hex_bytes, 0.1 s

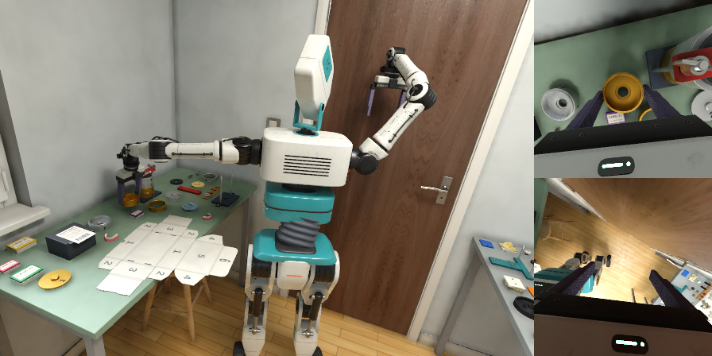R 560 207 1413, 0 100 0, 100 0 0, 128. L -616 706 1331, -15 99 7, 40 0 92, 92. Base. Camera 1566, 3 38 93, 100 -9 0

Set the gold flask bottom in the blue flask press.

8008008008008008000007DF86A7117EE7F68DF58B800800800
